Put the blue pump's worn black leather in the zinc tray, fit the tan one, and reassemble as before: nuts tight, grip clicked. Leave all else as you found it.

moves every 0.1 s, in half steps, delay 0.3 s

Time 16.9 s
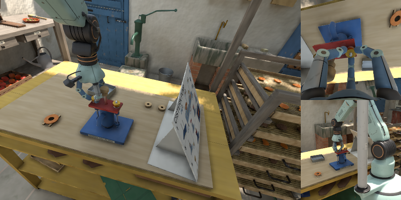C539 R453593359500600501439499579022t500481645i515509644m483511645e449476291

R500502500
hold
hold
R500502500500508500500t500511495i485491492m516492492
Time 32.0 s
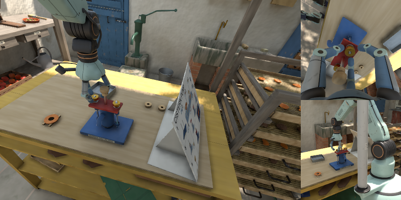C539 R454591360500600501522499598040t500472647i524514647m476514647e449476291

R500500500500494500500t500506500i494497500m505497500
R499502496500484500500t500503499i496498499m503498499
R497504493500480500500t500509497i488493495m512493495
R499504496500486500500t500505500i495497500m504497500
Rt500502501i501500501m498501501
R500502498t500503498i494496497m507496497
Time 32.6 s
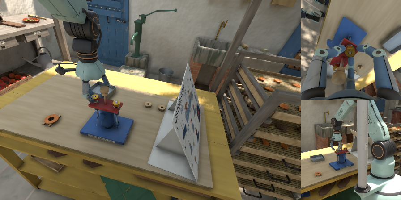C539 R454591360500600501518499598034t500475647i522513647m478513647e449475290

Rt500511494i483490490m517490490
Rt500512494i483490490m518489490
Rt500510495m517490491
R500498500500498500500
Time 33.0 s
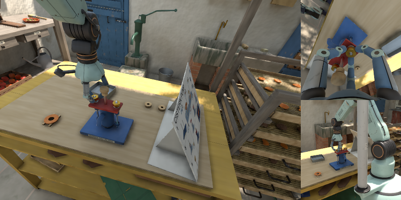C539 R453592359500600501509499600027t500479646i518511646m481511646e449475290

R500498500500492500500
R500498498500484500500m517491491
R500498498500480500500
R500496500500480500500
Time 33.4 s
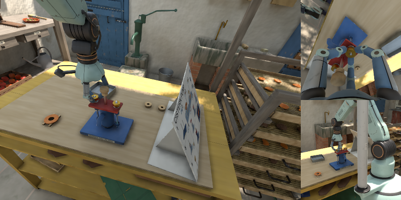C539 R453592359500600501509499600024t500480645i516510645m482510645e449475290

R500492500500484500500t500512494i482490490m519490489
R500488500500488500500t500511495i484491491m518491490
R500478500t500510496i485492492m517492491
R500468500
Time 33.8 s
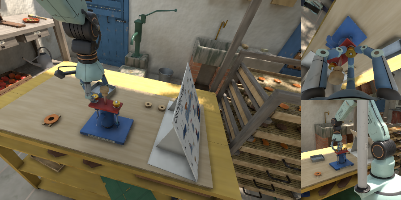C539 R453591359500600501495499600024t500480645i516510645m482510645e449475290

R500460498t500511495i483491491m518491490
R500452498t500514493i481490489m520490488
R500444500t500516492i479489487m523488486
R498442502t500517492i478488486m524488486
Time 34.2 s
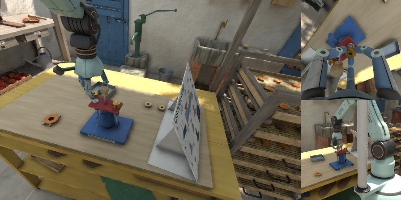C539 R453587359500600501490499600024t500480645i516510645m482510645e449474288

R490462500t500511495i484491491m517492491
R480490498t500510496i485492492m517493492
R470524496498502500500
R462550497
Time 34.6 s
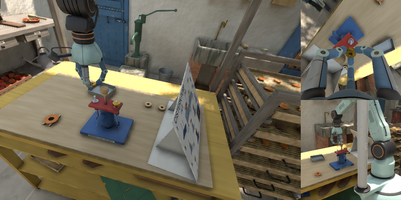C539 R453575359500600501490499600023t500480645i516510645m483510645e448471282

R454570497500502500500
R448580494502504500500t500512494i484491491m518492490
R448586494t500514493i482489489m521490488
R450592495500502500500t500516492i479488487m523489486
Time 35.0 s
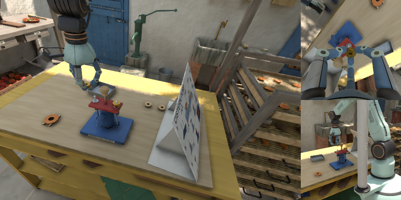C539 R447579358500600500491500600024t500480645i516510645m482510645e446471284

R456592496500502500500t500516492i478487486m524488485
R458592496
R460592494502502502500m524489486
R464588495
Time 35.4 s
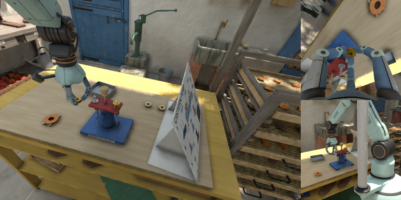C539 R436598357500600500493500600023t500480645i516510645m483510645e442477293

R470576496500502500500
R478560498
R486540497
R494524499
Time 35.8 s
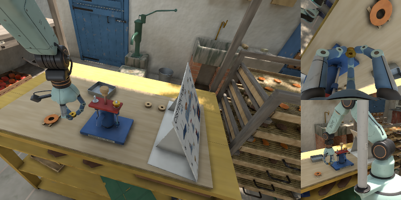C539 R427619356500600500495500600023t500480645i516510645m483510645e436487304

R498520500t500514494i480490489m521490489
R500518500t500508496i488494494m513494494
R500512500t500503499i496498498m505498498
Rt500499500i501500500m499500500
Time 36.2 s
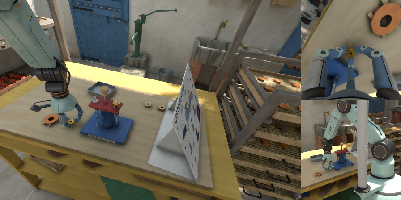C539 R423629356500600500495500600023t500480645i516509645m483510645e434493310

Rt500497500i502501500m498501500
Rt500497500i502501500m498501500
hold
hold
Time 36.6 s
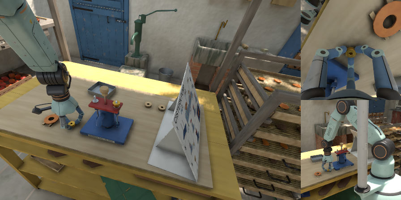C539 R423631356500600500495500600026t500479645i518511645m482511645e433495311

Rt500498500i503502500m498501500
Rt500497501i504502501m497502501
Rt500497501m497502501
hold
hold
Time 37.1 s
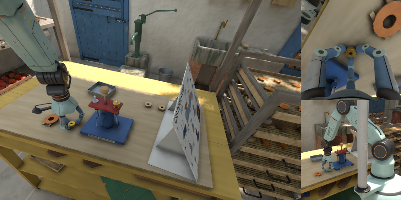C539 R423631356500600500495500600033t500475645i521512645m479512645e433495311

R500472500i501501500m499501500
R502442500500502500500
R511422498500508500500
R521408498500512500500t500499500
R529404497500516500500
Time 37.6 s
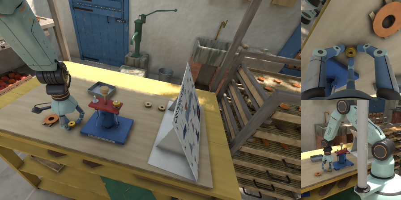C539 R423629356500600500495500600038t500473646i523514646m477514646e434493309

R535402498500520500500
R539404499498524500500
R541406500498526500500
R545408498498526500500
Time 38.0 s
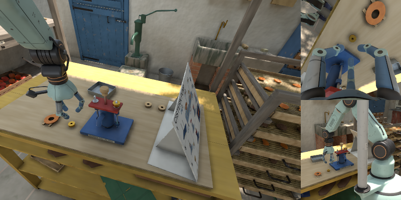C539 R427609356500600501504499600040t500472646i524514646m476514646e437481298

R549408497498530500500
R551416498500532500500
R553424498500532500500
R557442499498532498500
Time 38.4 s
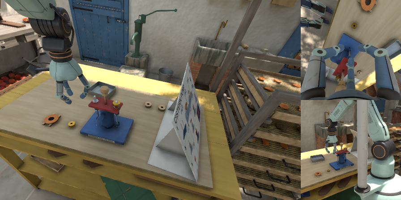C539 R437588355500600501523499597040t500472646i524514646m476514646e443472286

R560462497498534498500
R559480499500536500500
R559494499500536500500
R560500497498536500500
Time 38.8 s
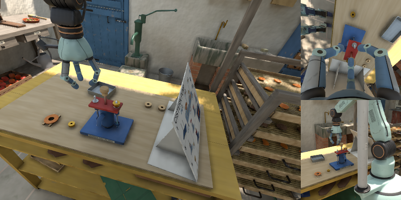C539 R449571354500600501546499589040t500472646i524514646m476514646e447468277

R560500497498536500500
R557502499500534498500
R553504498500532498500
R545508496500528498500
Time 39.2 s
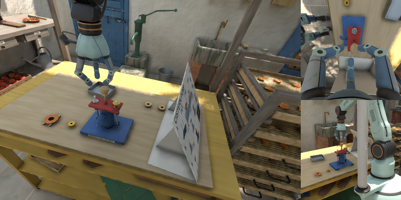C539 R462568354499600501569500573040t500472646i524514646m476514646e450468276

R537516499500522500500
R525534499500514500500
R516552499500510498500
R508556500
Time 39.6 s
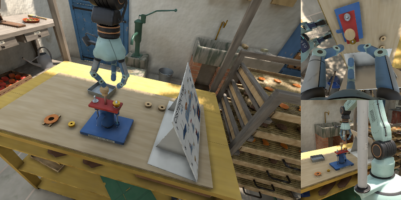C539 R474569353500600501585500553040t500472646i524514646m476514646e454469278

R502550500
R500530500
R500512500
hold
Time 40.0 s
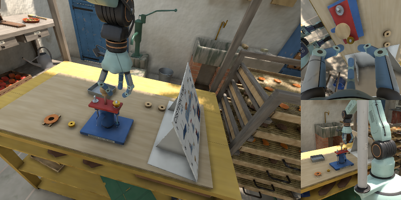C539 R478579353500600501589500546040t500472646i524514646m476514646e457471282

hold
hold
hold
hold
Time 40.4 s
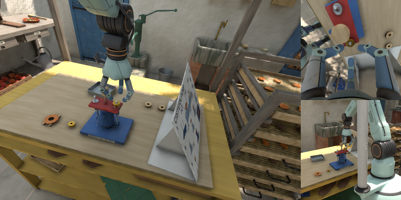C539 R478583353500600501589500546040t500472646i524514646m476514646e457472284

R489520502
R483540505t500505500i496497500m504497500
R487546506i498498500m503498500
R493540503t500506498i491495497m509495497
R498524500t500503500i497498500m503498500
Rt500503501i498499501m503498501
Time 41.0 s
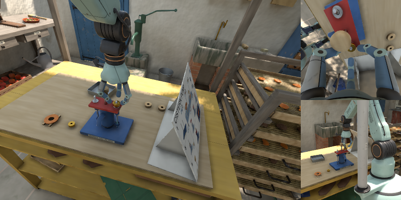C539 R476589354500600501589500546035t500475646i522513646m478513646e457474286

Rt500499501i503502501m497502501
Rt500507496i489493494m511494494
R500502500t500517491i477487486m523487486
Rt500525486i469482478m531482478
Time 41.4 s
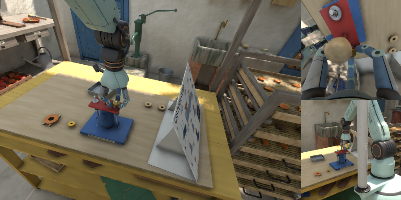C539 R476593354500600501589500546028t500479646i519511646m481511647e457476289

R500498500500498500500t500523488i471483480m530483480
R500498500500484500500m530484480
R500498500500470500500i472482481
R500498500500470500500
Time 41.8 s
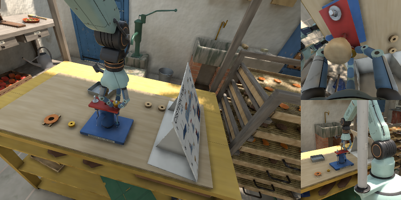C539 R476593354500600501589500546023t500481645i516510645m483509645e458476289

R500500500500476500500i473480480m531487479
R500500500500478500500
R498500500500480500500i474477480m532490480
R498498500500480500500
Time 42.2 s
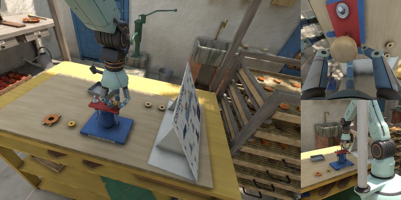C539 R476593354500600501579499562022t500481645i515513645m482506645e457476289

R500498500500478500500i476475480m533492480
R500500500500478500500
R500500500500478500500i475475478m534494479
R500500502500478500500
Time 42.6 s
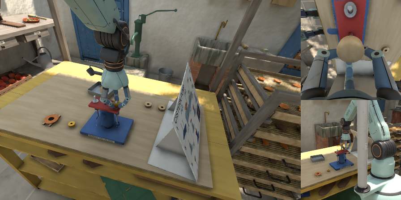C539 R476593354500600501568499573022t500482645i515513645m481504645e457476289

R500500502500478500500i476474478m535495479
R500498500500478500500
R500498500500478500500i477473479m536496479
R500500500500478500500
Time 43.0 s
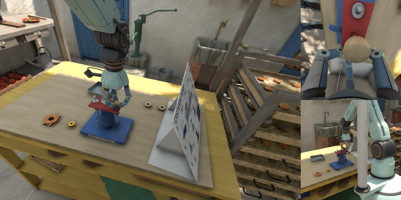C539 R476593354500600501555499583022t500482645i515513645m481504645e457476289

R500500500500480500500
R500500502500488500500t499522488i477472478m536496479
hold
R498500500t499522488i475475479m532490480
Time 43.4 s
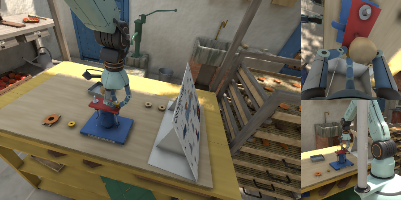C539 R476593354500600501542499591022t500482645i515512645m482507645e457476289

R496500501500498500500i470483479m525483482
R497498504t500522487i469497483m514475485
Ri478510493m509469486
R497496506t500518491i488508499m511474488
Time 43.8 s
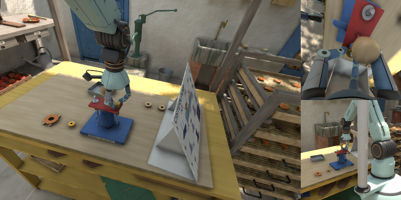C539 R476594354500600501539499592023t500483645i519492641m499521641e458476289

R497490506t500506498i497502500m505493497
R497482504t500499500i501500499m501501499
R497476504t500497499i502502499m499502499
R497472504t500496499i504502500m496503499
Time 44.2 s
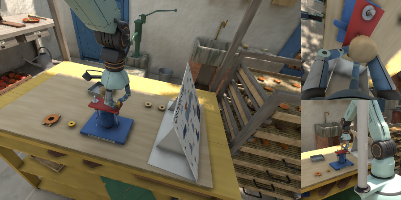C539 R476593354500600500538500593021t500483645i510486636m498521642e458476289

R500470500t500493501i514511507m485499504
R500468498i517519509m485499504
R498478498t500495502i516525509m486495504
R498492500t500497501i510521506m490495502
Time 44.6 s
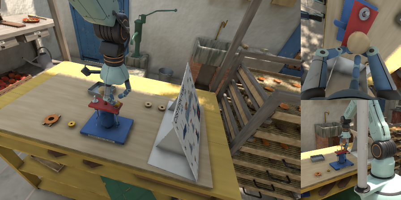C539 R476588355500600501538499592025t500479645i513490637m496523641e457474287

Ri504513503m493494502
Ri497501500m496496501
R500496500i495496499m498498500
R500474500m499499500
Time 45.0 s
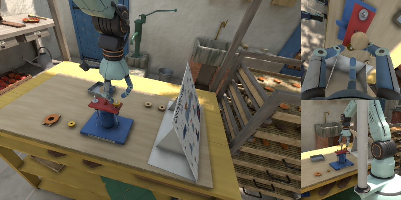C539 R475584354500600501538499592043t500473647i529516647m479517646e456473285

R500452500
R500446498
R500452498
R502470500498506500500i499500500
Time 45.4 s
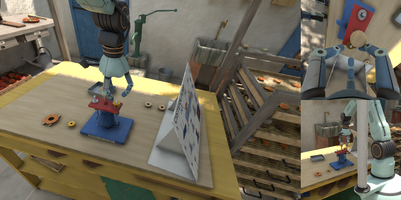C539 R476580354500600501538499592040t500472647i525515647m476514647e456472283

R502490500498514502500
R504500501500520502500
R504500501500526500500
R504500499500532498500
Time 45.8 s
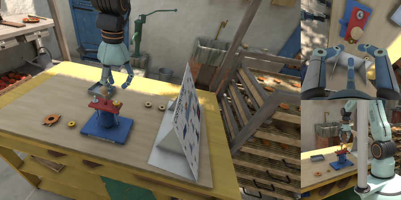C539 R476572354500600501540499592040t500472647i525514647m476514647e455470279

R504500499500534500500
R504500499500534500500
R506502499500534500500
R506502499500534500500
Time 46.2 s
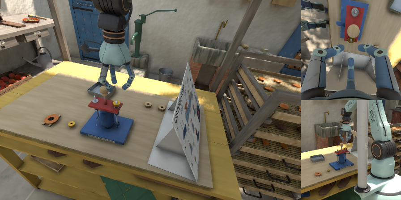C539 R477572354500600500559500580040t500472647i524514647m476514647e455470279

R504502499500534500500
R504506499500530500500
R504512499500526500500
R502522498500518500500
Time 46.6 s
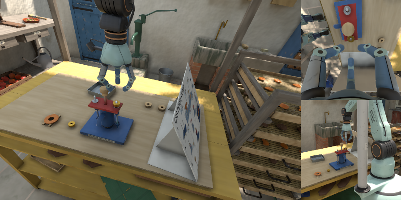C539 R478572354500600500579500562040t500472647i524514647m476514647e456470279

R502532500500510500500
R500540500
R500542500500502498500
R500528500
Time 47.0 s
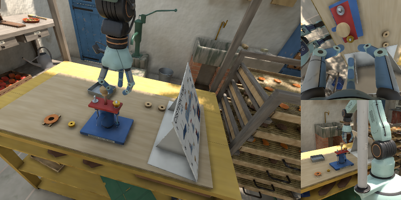C539 R478576353499600500588500548040t500472647i524514647m476514647e456470281

hold
hold
R500500500
R500502500
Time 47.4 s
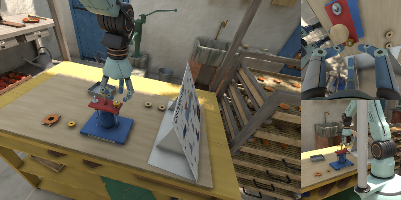C539 R479583354500600500589500546040t500472647i524514647m476514647e457473284

hold
hold
hold
R491512502
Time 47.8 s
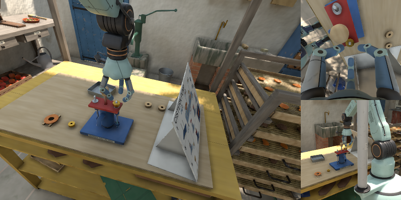C539 R479583354500600501589500546040t500472647i524514647m476514647e457473284

R483526505
R485532505
R491530502t500506500i495497500m505497500
R496528501t500503499i497498499m503498499
R498526500t500511496i486492494m514492494
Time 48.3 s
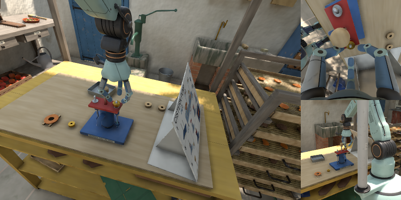C539 R477586354500600500589500546040t500472647i524514647m476514647e457473286

R500516500t500504500i496498500m504498500
Ri502501502m498501502
Rt500503499i494496498m507496497
R500502500t500514493i480488488m521488488
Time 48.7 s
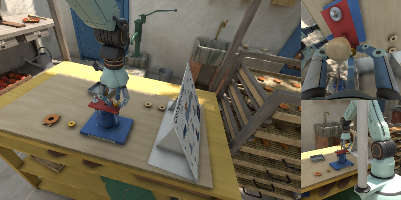C539 R475593354500600500589500546028t500478645i519511645m481511645e457475289

Rt500522487i471483479m531483478
Ri473484480m529484479
R498498500500496502500i473485481
R500498500500484502500
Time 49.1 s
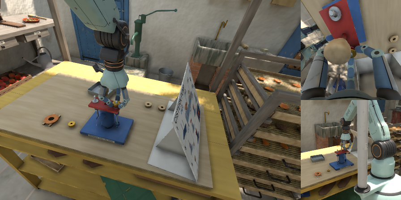C539 R476593354500600501589500546024t500481645i517510645m482510645e457476289

R500498500500472500500
R498498500500472500500i474485482
R500498500500476500500
R500498500500478500500
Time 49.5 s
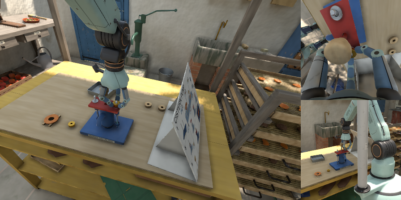C539 R476593354499600500586500551022t500481644i516510645m483509645e458476289

R498498500500478500500
R500498500500478500500
R500498500500480500500
R500498500500480500500
